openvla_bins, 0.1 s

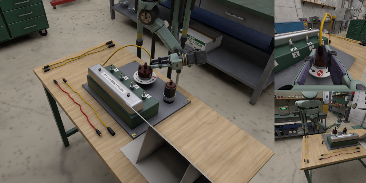R 90 -144 1241, -98 14 15, 2 -66 75, 23. Base. Camera 864, 1 -74 -67

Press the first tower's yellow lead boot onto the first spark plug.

134 125 127 128 128 128 76 128 128 128
